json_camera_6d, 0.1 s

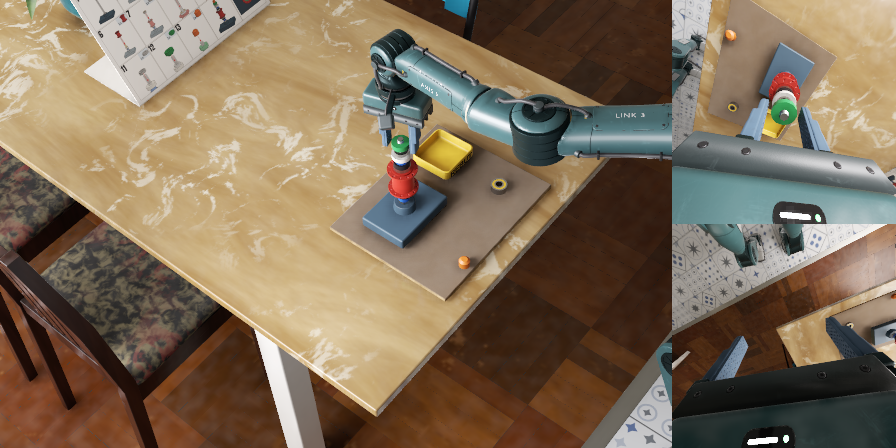R 617 -301 1724, 9 62 78, -79 52 -32, 110. L 115 -146 1850, 10 63 77, -89 -29 35, 43. Camera 1573, -9 -62 -78
{"right": {"position": [0.617, -0.301, 1.724], "rotation": [0.604, 0.585, -0.541, -0.791, 0.520, -0.322], "gripper": 0.110}, "left": {"position": [0.115, -0.146, 1.850], "rotation": [-0.445, 0.718, -0.535, -0.890, -0.288, 0.355], "gripper": 0.043}}

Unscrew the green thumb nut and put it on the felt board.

{"right": {"position": [0.617, -0.301, 1.723], "rotation": [0.604, 0.585, -0.541, -0.791, 0.520, -0.322], "gripper": 0.110}, "left": {"position": [0.115, -0.146, 1.850], "rotation": [-0.807, 0.498, -0.317, -0.583, -0.589, 0.559], "gripper": 0.043}}
